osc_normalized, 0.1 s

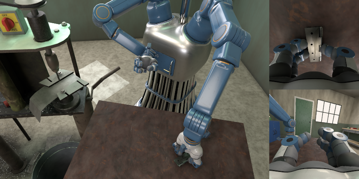R 438 82 209, 78 52 36, 54 -84 6, 14, tips 0 -19 115, 15 18 117, -15 18 117. L 575 407 14, 1 3 -100, 31 95 3, 25, tips 0 25 108, 15 -23 110, -15 -23 110. Camera 1000 496 771, -54 -46 -71, -64 77 0

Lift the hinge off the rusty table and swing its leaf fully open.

[0.000, 0.000, 0.000, 0.000, 0.000, 0.000, 0.75, 0.000, 0.000, 0.000, 0.000, 0.000, 0.000, 0.000, 0.000, 0.000, 0.000, 0.000, 0.000, 0.000, 0.000, 0.000, 0.60, 0.000, 0.000, 0.000, 0.000, -0.006, -0.003, 0.000, -0.006, -0.003]
